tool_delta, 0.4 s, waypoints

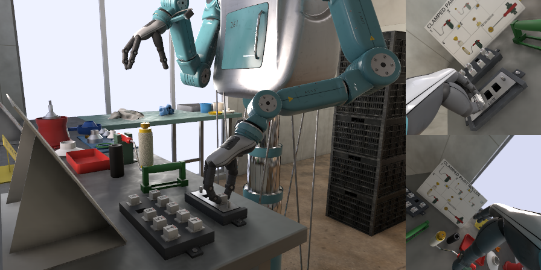R -166 -39 914, 0 100 0, -84 0 -55, 96, tips 15 -12 123, 21 106 124, 4 106 125. L 40 259 630, -2 100 -2, 84 3 54, 15, tips 15 -32 124, 21 -62 125, 4 -62 125. Base. Camera 303, 0 19 98, 100 0 0

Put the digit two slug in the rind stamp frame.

L500500502500500500486t500496499i500502499m500501499 B500500500
